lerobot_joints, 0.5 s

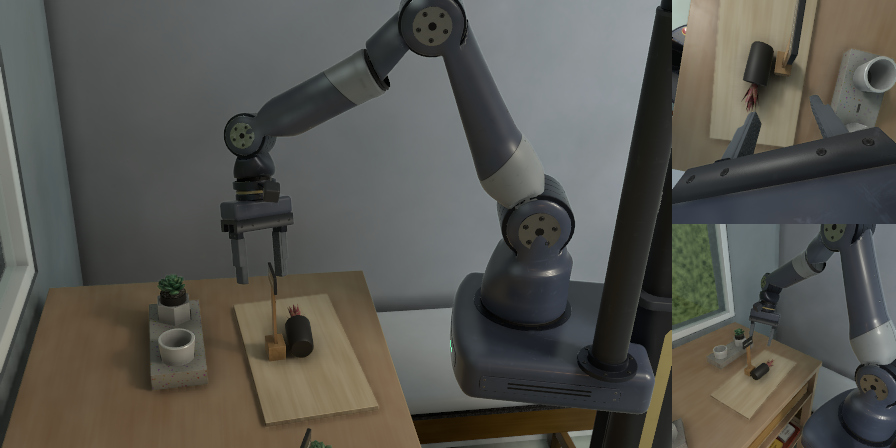R joints -3 36 85 22 68 35, 492 103 976, -13 34 -93, 67 72 16, 65. Torso joints 513. Camera 221 1263 1682, 11 -88 -46, -99 -14 2
{"j1.pos": -3.4, "j2.pos": 35.7, "j3.pos": 84.8, "j4.pos": 21.8, "j5.pos": 67.9, "j6.pos": 35.1, "grip.pos": 59, "t1.pos": 513.0}

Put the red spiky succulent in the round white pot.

{"j1.pos": 1.3, "j2.pos": 34.9, "j3.pos": 91.2, "j4.pos": 30.9, "j5.pos": 69.9, "j6.pos": 44.3, "grip.pos": 59, "t1.pos": 513.0}
